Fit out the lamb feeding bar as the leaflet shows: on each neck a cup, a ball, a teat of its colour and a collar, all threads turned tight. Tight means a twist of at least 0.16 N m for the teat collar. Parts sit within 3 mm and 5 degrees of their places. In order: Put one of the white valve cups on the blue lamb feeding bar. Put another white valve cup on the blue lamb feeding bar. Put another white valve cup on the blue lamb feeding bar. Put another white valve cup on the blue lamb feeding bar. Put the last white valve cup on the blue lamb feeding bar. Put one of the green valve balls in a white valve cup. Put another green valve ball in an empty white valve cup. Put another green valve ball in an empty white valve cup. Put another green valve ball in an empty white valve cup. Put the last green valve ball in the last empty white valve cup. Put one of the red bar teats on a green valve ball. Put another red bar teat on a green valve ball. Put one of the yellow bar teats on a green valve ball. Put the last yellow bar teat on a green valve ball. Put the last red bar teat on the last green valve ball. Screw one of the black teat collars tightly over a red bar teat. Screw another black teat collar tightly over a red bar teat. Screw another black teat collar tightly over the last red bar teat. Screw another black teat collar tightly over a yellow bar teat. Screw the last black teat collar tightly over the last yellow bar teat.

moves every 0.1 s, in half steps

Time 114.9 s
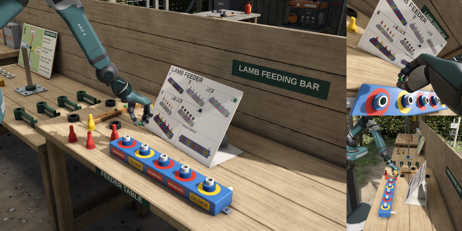C524 R473636544500600500595500530008t515532624i524556626m506556626e402508519

R558492398498522500500
R558494398500522500500
R558498396500522500500
R556504398500520500500
R553514407500518498500
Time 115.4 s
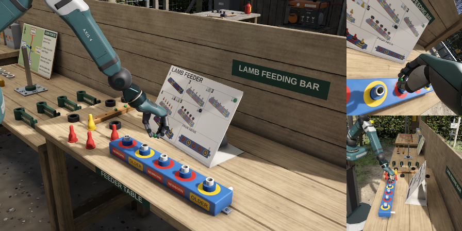C524 R488635518499600500599500510008t515532624i524556626m506556626e407511507

R544522418500516498500
R531534442500510500500
R518542466500506500500
R508538483
R503528492
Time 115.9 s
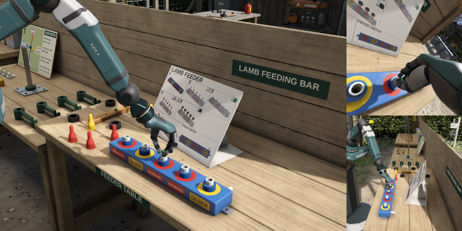C524 R494644508500600500600500503008t515532624i524556626m506556626e414519502

R500514498
hold
hold
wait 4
R502502498500500500500
R504502498
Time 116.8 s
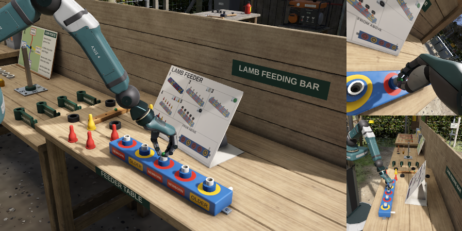C524 R494646507500600500600500503008t515532624i524556626m506555626e415521501

hold
hold
hold
hold
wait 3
Rt500501500i500499500m500499500
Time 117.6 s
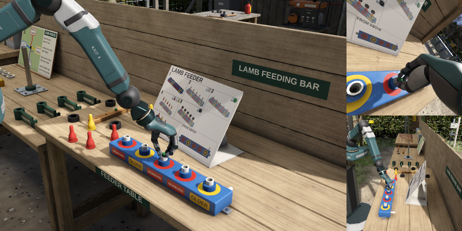C524 R494646507500600500600500503008t515532624i524556626m506555625e415521501

Rt500499500i500499500m500499500
Rt500498500i500502500m500502500
Rt500496500i500505500m500505500
Rt500496500i500506500m500506500
Rt500499500i500506500m500506500
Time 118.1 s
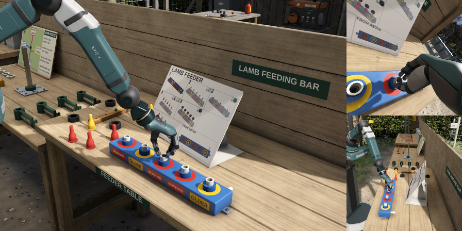C524 R494646507500600500600500503016t515528624i524560626m506559626e415521501

Rt500501500i500504500m500505500
Rm500503500
hold
hold
R500480500t500493500i500508500m500508500
R499462506
